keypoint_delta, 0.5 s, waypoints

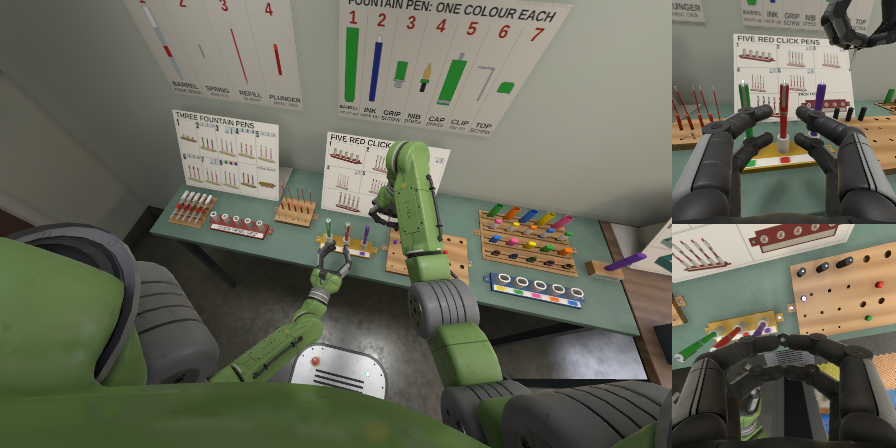R 157 651 407, 0 100 1, 92 0 -38, 6, tips 18 -11 130, 18 10 131, -18 8 130, -18 -8 129. L 10 740 354, 36 2 93, 93 0 -36, 25, tips 18 20 147, 18 -21 146, -18 -20 146, -18 21 147. Base. Camera 838, 0 86 52, 100 0 0

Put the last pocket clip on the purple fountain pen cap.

R434535489505500498491500495t500502499i500497498m500499499r500501499 L500500500495500502503500499t500500500i500500500m500500500r500500500 B500500500
